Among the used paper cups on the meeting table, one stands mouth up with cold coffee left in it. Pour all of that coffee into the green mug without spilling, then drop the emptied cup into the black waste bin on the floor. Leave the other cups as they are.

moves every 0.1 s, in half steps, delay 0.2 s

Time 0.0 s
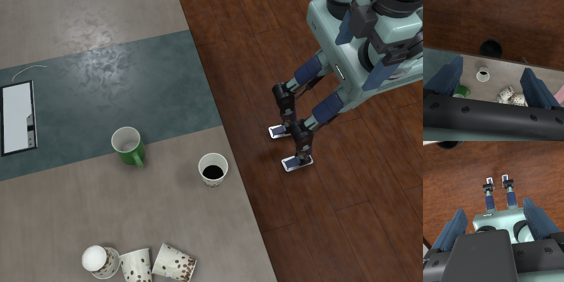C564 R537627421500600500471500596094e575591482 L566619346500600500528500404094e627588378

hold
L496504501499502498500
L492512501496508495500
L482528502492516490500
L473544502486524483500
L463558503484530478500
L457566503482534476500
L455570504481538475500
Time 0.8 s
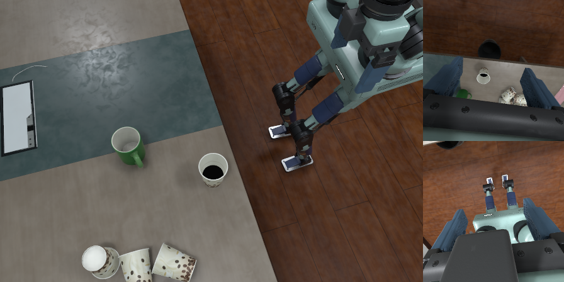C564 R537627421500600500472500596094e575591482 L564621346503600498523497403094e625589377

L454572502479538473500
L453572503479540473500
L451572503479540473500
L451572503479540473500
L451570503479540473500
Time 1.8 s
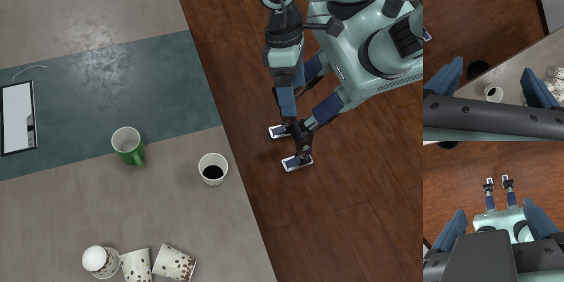C564 R537627421500600500472500596094e575591482 L546649347528588461466472410094e602598372

L449568504479540475500
L449568504479538475500
L447568505479538473500
L444568503479538473500
L444568503479540473500
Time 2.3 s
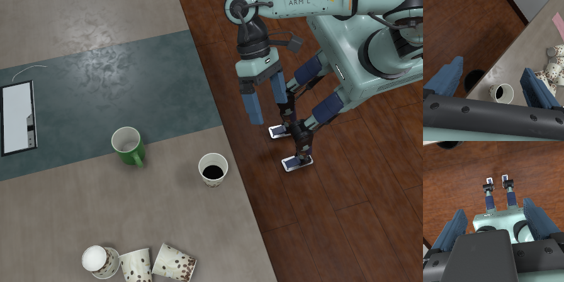C564 R537627421500600500472500596094e575591482 L534665347530574440435470430094e589605373

L444568503481540473500
L445568505481540473500
L445568505481540473500
L443568506479540473500
L443568506479540473500e450562520
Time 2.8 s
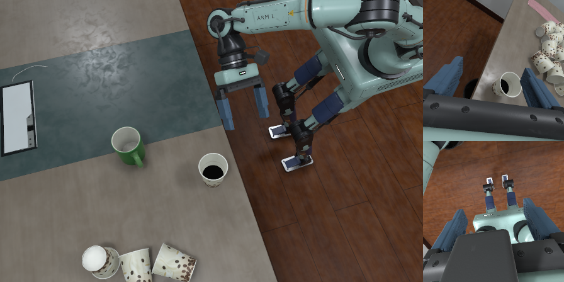C564 R537627421500600500472500596094e575591482 L523679348524558423414476455094e576616377

L441570506479540473500
L443568506479538475500
L446564507482536476500
L452554507485532480500
L464542505488526483500
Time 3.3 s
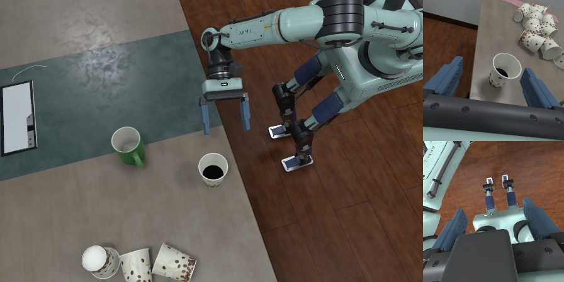C564 R537627421500600500472500596094e575591482 L511693349511543410402490483094e565628381

L476526504
L488514502496508495500
L494506502497504499500
hold
hold
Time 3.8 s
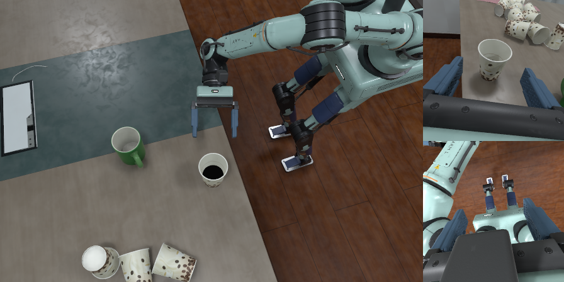C564 R537627421500600500472500596094e575591482 L504701350500535406400500500094e561636385

hold
L501512489
L501526479
L501544458
L500554443
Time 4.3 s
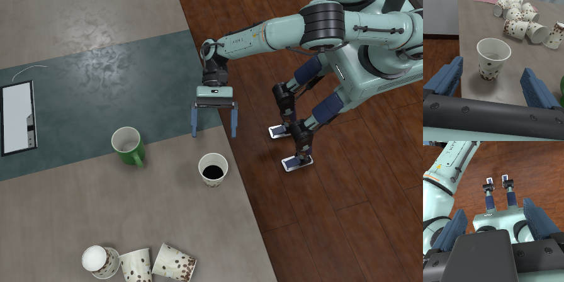C564 R537627421500600500472500596094e575591482 L504702350499534406400500501094e561636385

L502554428
L501550420500500500495
L501540420e505534463
L499534425500500500497
L499526439
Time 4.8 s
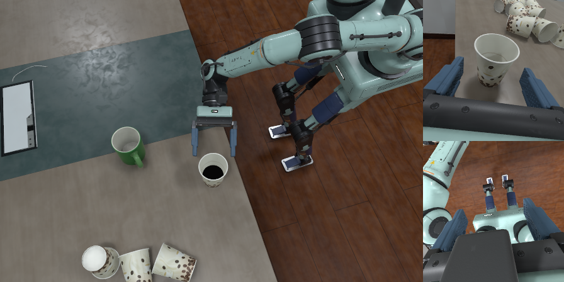C564 R537627421500600500472500596094e575591482 L504711339499534406400500501089e560642381

L498518456
L500510475
hold
hold
L500500500500500500478
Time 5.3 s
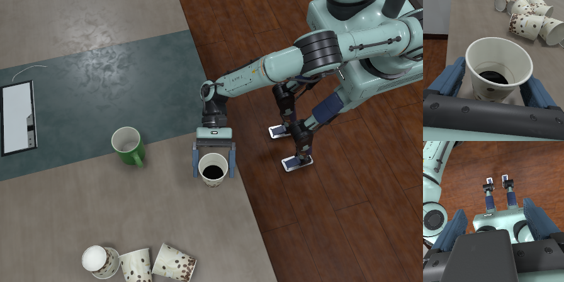C564 R537627421500600500472500596094e575591482 L504716327500534406400500500086e561647376

hold
hold
hold
hold
hold
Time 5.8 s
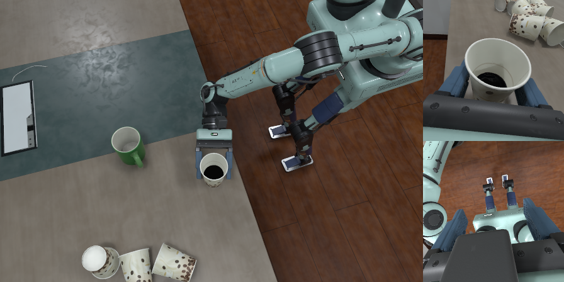C564 R537627421500600500472500596094e575591482 L504716326500534406400500500069e561647376

hold
L498492501502502499500
L494480502503504501500
L489458506503508503500
L482440510504510505500
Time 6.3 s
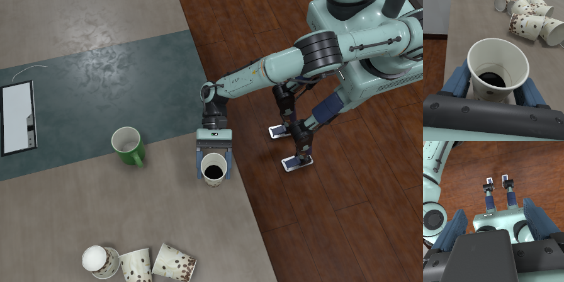C564 R537627421500600500472500596094e575591482 L504716327499534406400500501065e561647376

L469428521504516507500
L453426530507524508500
L432434543508532512500
L417446554511538513500
L405458562511542515500e508474506
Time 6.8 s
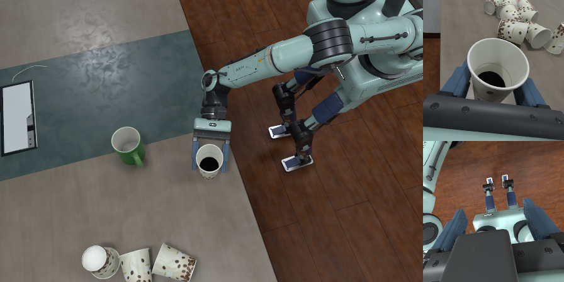C564 R537627421500600500472500596094e575591482 L500705329490537408401496509065e564637376

L396464569514544517500e506482504
L393466571514546518500e503490503
L391468573514546518500e500494506
L392468575514546518500e497498505
L392468577514546518500
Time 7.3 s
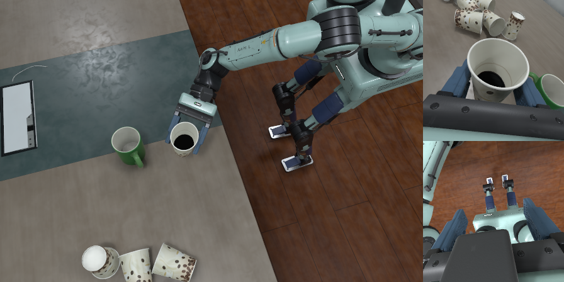C564 R537627421500600500472500596094e575591482 L481696341461542418408484536065e566631377

L394470574514546517500
L396476574512546517500
L398478573512544517500
L402484574511540515500
L410490567511536513500
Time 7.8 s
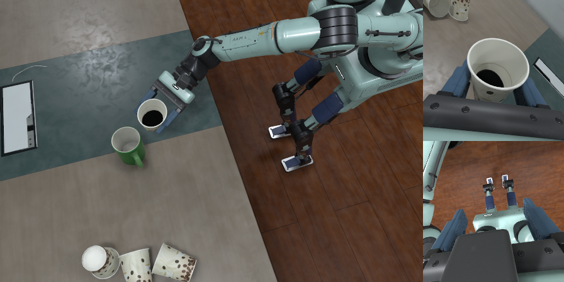C564 R537627421500600500472500596094e575590482 L459690356432542439427469560065e564632379

L422496559510530511500
L441498544507522508500
L459498530504516507500
L476500518
hold
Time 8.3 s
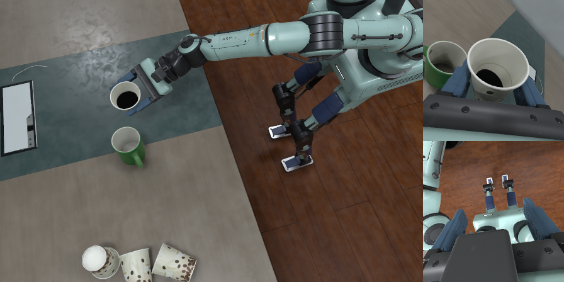C564 R537627421500600500472500596094e575591482 L441688369417539460446458573065e560640382

hold
hold
hold
L496504493505498503500
L490508489508496504500
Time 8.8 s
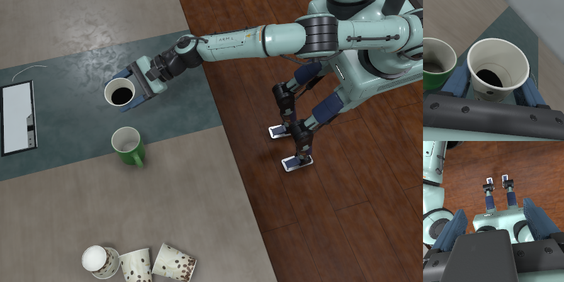C564 R537627421500600500472500596094e575591482 L438688372415538464450457575065e559642384

L481518479515494508500
L472524473523492512500
L469528468530488515500
L468528466533486517500
L473522469533484519500
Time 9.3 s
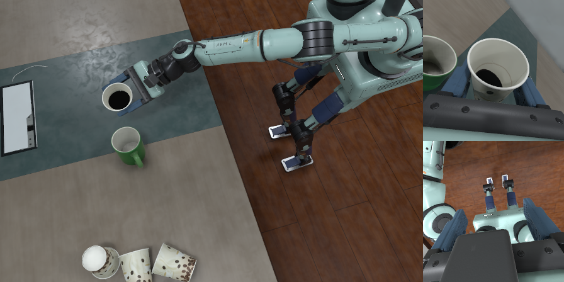C564 R537627421500600500472500596094e575591482 L436690370414537464449452571065e558647384

L481512473536484520500
L488502481537486522500
L491496486535486524500
L494494489533488523500
L496494493530488522500
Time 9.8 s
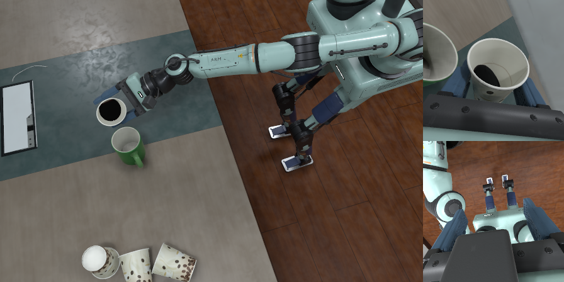C564 R537627421500600500472500596094e575591482 L431694363413535464451429550065e555659387

L496494493528488520500
L496494495525490519500
L498492492525490519500
L499490492526492521500
L499490492526492521500
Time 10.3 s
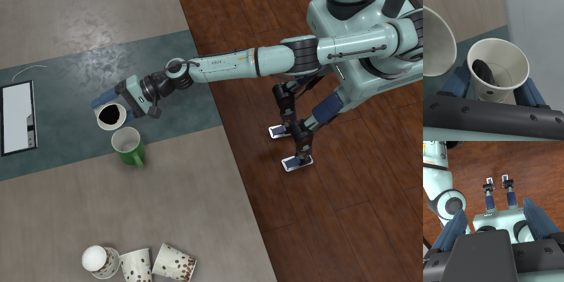C564 R537627421500600500472500596094e575591482 L430693361412529463459413529065e555661387

L501492491526492521500
L501492491526492521500
L501492491526494521500e506510481
L501492491526494521500
L505494490526494521500
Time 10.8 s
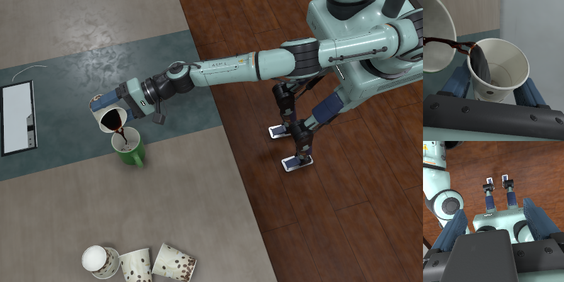C564 R537627421500600500472500596094e575591482 L430691360410523463472405510065e556662385

L505494490528494520500
L506494487529494518500e505494484
L506496487531494517500e506492486
L508496487532494515500e506490481
L510498486535494516500
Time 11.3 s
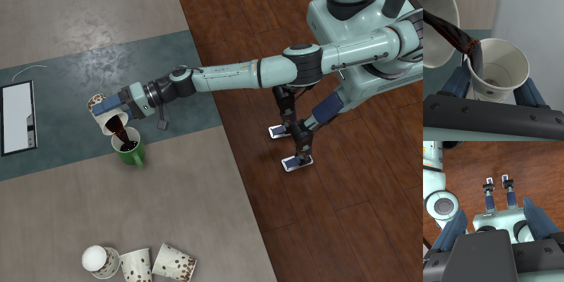C564 R537627421500600500472500596094e575591482 L431690358409517462486401491065e557663381

L512498484539492517500
L512500484542492518500
L512500484539492517500
L508500487532494515500
L507500489524496509500e505492488
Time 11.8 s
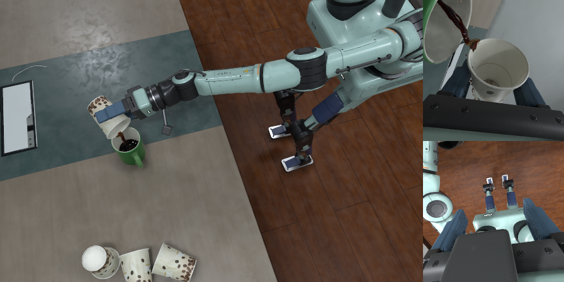C564 R537627421500600500472500596094e575591482 L432690355409516462497405469065e559661376

L504500492514498506500e503490495
L501498497
hold
hold
L500500500
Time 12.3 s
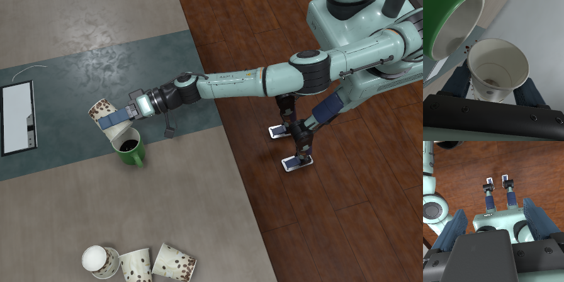C564 R537627421500600500471500596094e575590482 L434690353409516462506413451065e560660374

hold
L500500500497500499500
L499498503493502498500
L496496506486504494500
L493494511475504489500
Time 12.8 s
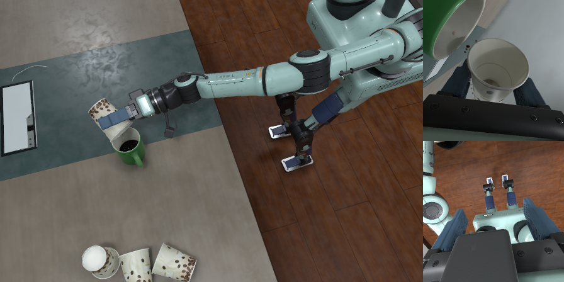C564 R537627421500600500472500596094e575590482 L434690353409516462506413451065e560660374

L490492514466506486500
L488492516458506482500
L491490518456508481500
L501492516455508479500
L523492512458506476500
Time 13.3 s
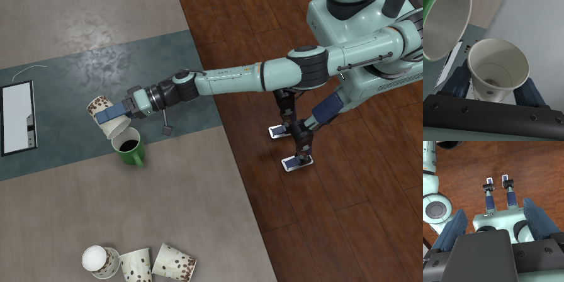C564 R537627421500600500472500596094e575590482 L432688355409516462498406467065e558659377

L556498503465504471500
L590502494472502465500
L621506484477502461500
L642508479478500459500
L653510478480498458500
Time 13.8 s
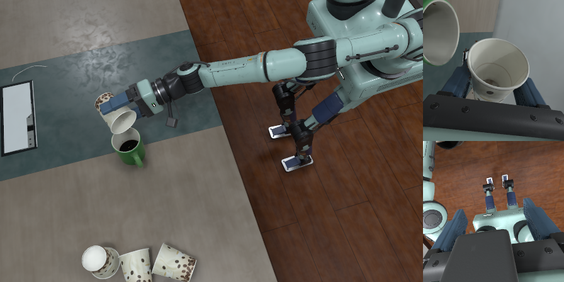C564 R537627421500600500472500596094e575590482 L438687357410521461479402494065e561648374

L656510477482498457500
L655510479482498457500e580396482
L655508479483498455500e581406491
L655510479481498456500e580414499
L655512477481498456500
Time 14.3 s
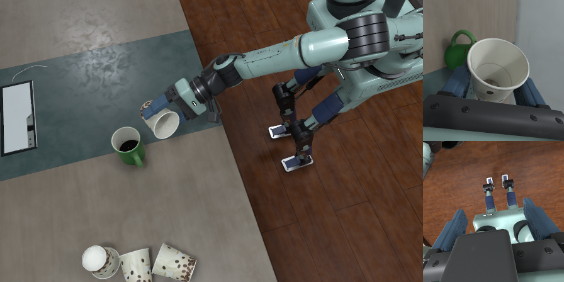C564 R537627421500600500472500596094e575590482 L468688353419540457453412508065e576623366

L651518480481498456500
L645530480481496456500
L637546481481496454500
L630560481481498454500
L625570483480498452500
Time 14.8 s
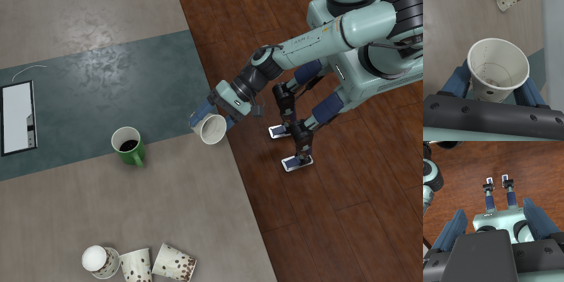C564 R537627421500600500472500596094e575591482 L499691349434556449429432518065e591607367

L623574483480498452500
L623574483480498452500
L621574484478498452500
L617576483479500454500
L606584483481502460500
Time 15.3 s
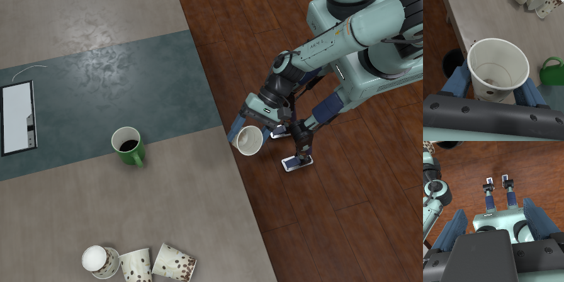C564 R537627421500600500472500596094e575591482 L525705345455566440411462524065e594605368

L584596481481506468500
L560608483482512478500
L532618483484516488500
L513612487489518497500
L505592490492516501500
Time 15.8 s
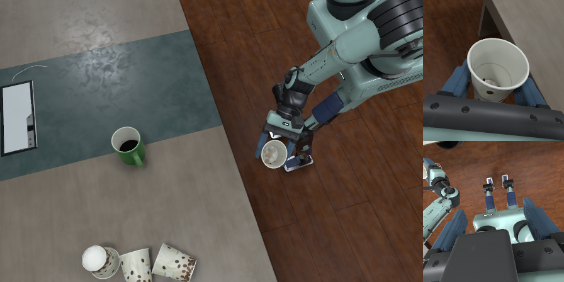C564 R537627421500600500472500596094e575591482 L545722341471567431405490530065e585614365

L503562495494512502500
L501532497
hold
hold
hold
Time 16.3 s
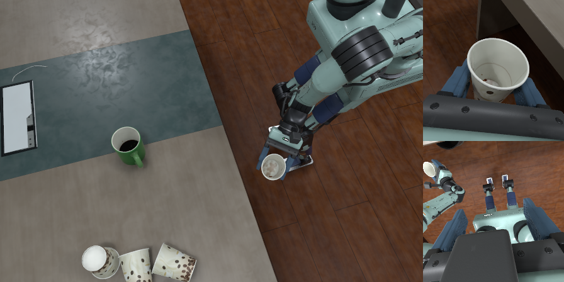C564 R537627421500600500472500596094e575591482 L546739339465563430409494540065e576631361

L500502500
R502508499e500508500 L502510499e502508499
R503522501e502524499 L504524501e504520507
R503542501e503546497 L504540501e509536514
R503556501e505560496 L505556503e508550518
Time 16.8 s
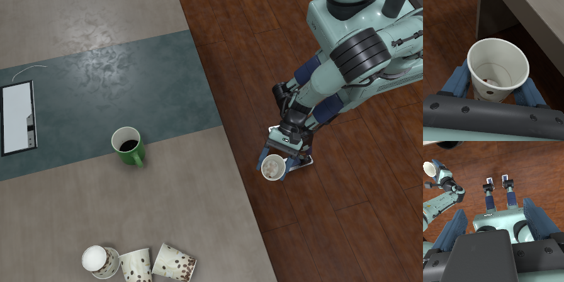C564 R537627421500600500472500596094e575591482 L546740339465562430409494540065e575631361

R503568501e503566497 L501566502500500500500e504562520
R500564500e503564497 L498564501e506560517
R497562499e503562497 L496560499e504556513
R497554499e503560495 L496554499e506552511
R498554501e501558496 L497554499e505552509
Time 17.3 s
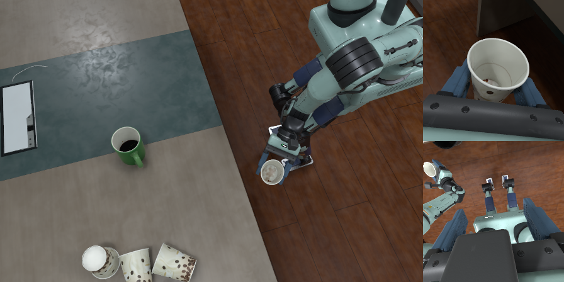C564 R538638421500600500472500596094e576602482 L547751340465563430409494540065e576642364

R498552501e501558496 L497554499e503552510
R497556499e501558497 L497554499e501552510
R499554498e501558497 L497554499e501552510
R500546500e500558494 L498546501e503544510
R500532500e498546494 L498532501e503530510
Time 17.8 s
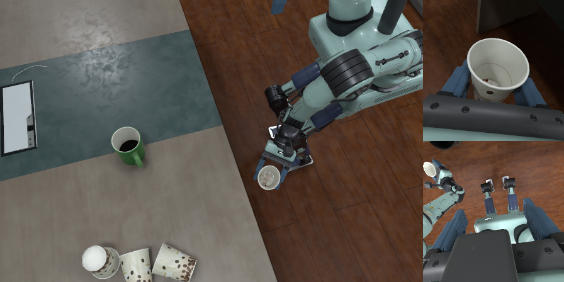C564 R537650421500600500472500596094e576614481 L547763339465563430409494540065e577653366

L498514501
hold
hold
hold
L490516495500502500500
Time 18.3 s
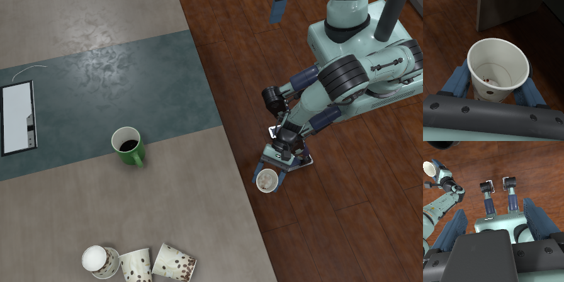C564 R537656421500600500471500596094e576622480 L546768339465563430409494540065e578659368

R500500500 L478532490498504501500
L458558480496510501500
L441580473492514502500
L428598467490518503500
L419608463490520503500
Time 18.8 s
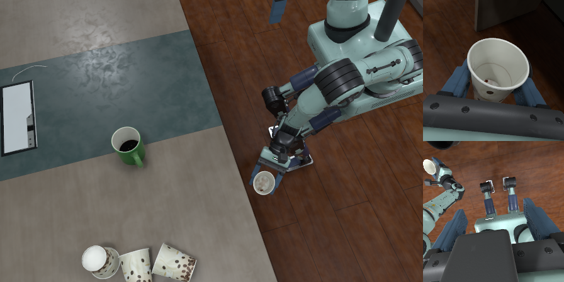C564 R537656421500600500472500596094e576622480 L544771339464562430409494541065e576663367

L416612460490522503500
L414614461490522501500
L410612462490522501500
L408610463488522502500
L405604466489524504500
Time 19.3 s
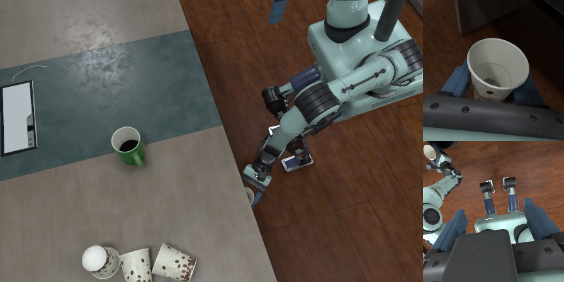C564 R537656421500600500472500596094e576622480 L529792331454557432415495553065e569687367

L407598467490522503500
L413586471492518502500
L424572474494514502500
L442554483
L461536490
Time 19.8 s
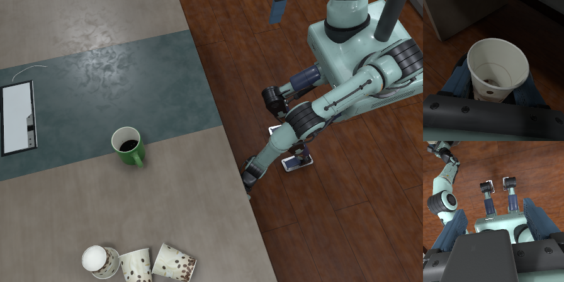C564 R537656421500600500472500596094e576622480 L508815323443551436425499566065e571717372

L477518495
hold
hold
hold
hold
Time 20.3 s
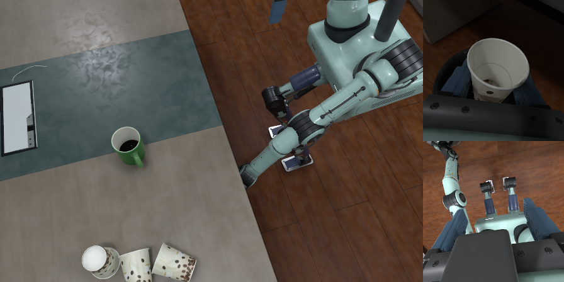C564 R537656421500600500472500596094e576622480 L500822320441550437427500568065e577734377

L500500500500500500529
hold
hold
hold
hold
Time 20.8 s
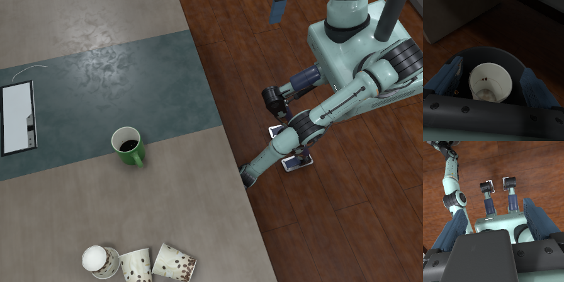C564 R537656421500600500472500596094e576622480 L500823320440550437427500569094e577734377

hold
L503498501
L512488505500498500500
L524474509502494499500
L543456516504490499500
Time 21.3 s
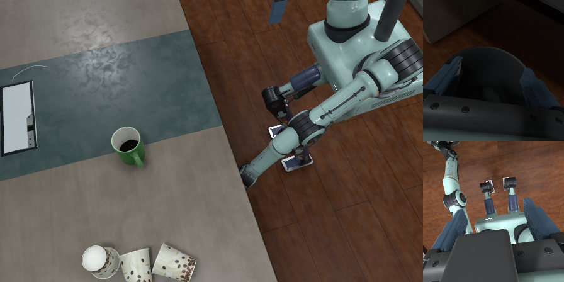C564 R537656421500600500472500596094e576622480 L500823320440550437427500569094e577734377

L559440521506486498500
L572426527508484498500e469364468
L579420529510484499500
L572428527508486499500
L557442521506488498500
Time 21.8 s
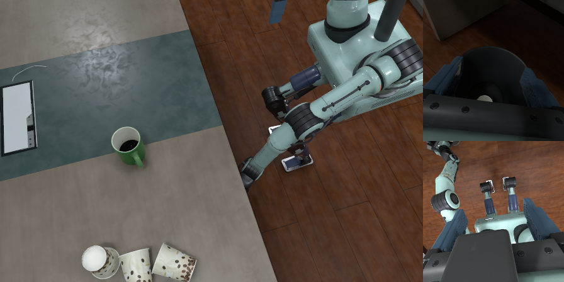C564 R537656421500600500472500596094e576622480 L509814323445552435423499564094e570715372

L536464514504492499500
L519480506
hold
hold
hold
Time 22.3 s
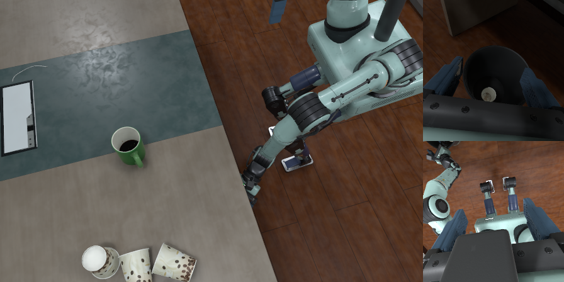C564 R537656421500600500472500596094e576622480 L520803327450555433418496558094e569698369

hold
hold
hold
hold
hold
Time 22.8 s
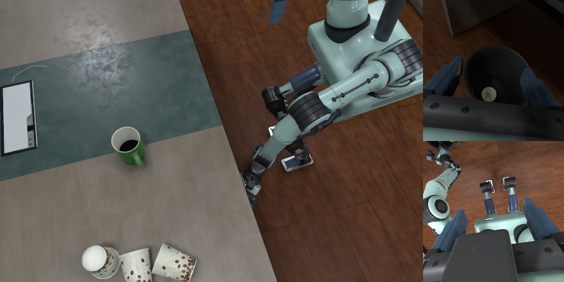C564 R537656421500600500472500596094e576622480 L520803328450555433418496557094e569698369

hold
hold
hold
hold
hold
